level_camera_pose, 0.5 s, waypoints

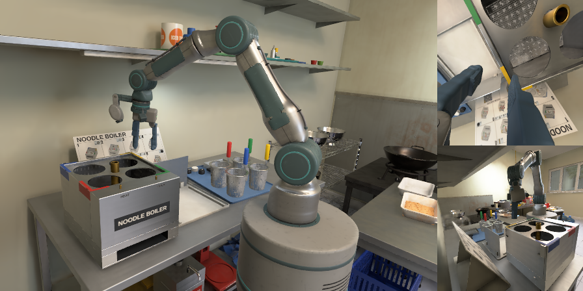R -291 318 1071, -11 99 6, -99 -11 -7, 52. Base. Camera 602, 2 27 96, 100 -6 0
R427580518489599506401489493052 B500500500

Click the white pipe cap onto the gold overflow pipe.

R444590561489597520402494479052
